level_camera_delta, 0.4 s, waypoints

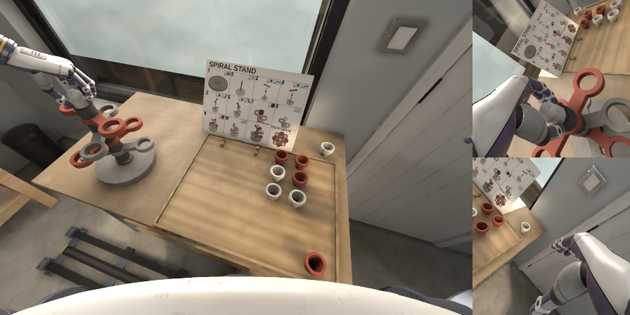R 450 245 178, 0 100 0, 0 0 100, 96, tips 15 -12 123, 21 106 124, 4 106 125, -13 107 122, -28 104 102. L -437 297 433, 2 100 2, -88 2 -47, 33, tips 15 -22 124, 24 -70 125, 6 -71 125, -10 -42 58, -22 -41 53. Base. Head 0 52. Camera 593, 0 79 62, 100 0 0

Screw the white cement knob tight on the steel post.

R500500499 L499499499498397497506t500503500i500496500m500498500r500503503l501502503 B500500500
